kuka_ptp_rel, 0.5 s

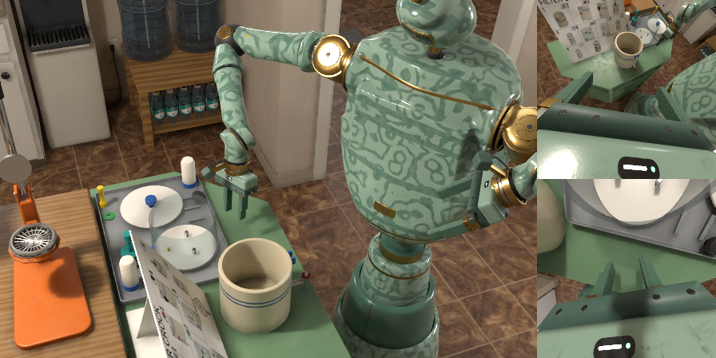R joints 39 84 -74 129 72 -65 -104, 298 -351 86, 17 8 -98, -8 -99 -10, 43. L joints 58 78 -25 135 -85 81 -36, 333 200 440, 26 -70 -66, -94 -35 0, 110. Torso joints 448. Base. Camera 1227 512 1266, -59 -48 -65, -64 77 2

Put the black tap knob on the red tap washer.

R: PTP_REL {A1 -1.40, A2 7.48, A3 1.04, A4 -14.41, A5 17.12, A6 3.40, A7 -11.36}
R: GRIP(47.2)
